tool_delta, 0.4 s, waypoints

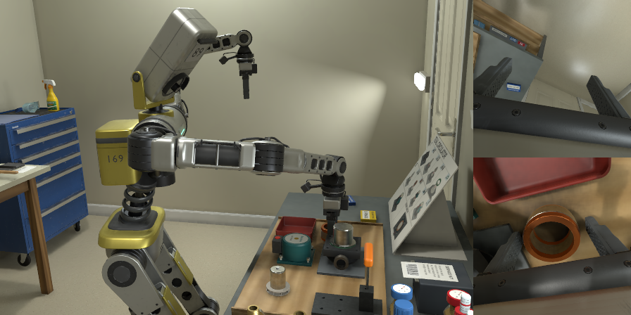R 267 581 1283, 0 100 0, 28 0 96, 92. L 28 211 1773, 0 100 0, 0 0 100, 110. Base. Camera 615, -1 25 97, 100 4 0

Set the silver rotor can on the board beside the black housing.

R499500492500500500499 L500500500 B500500500
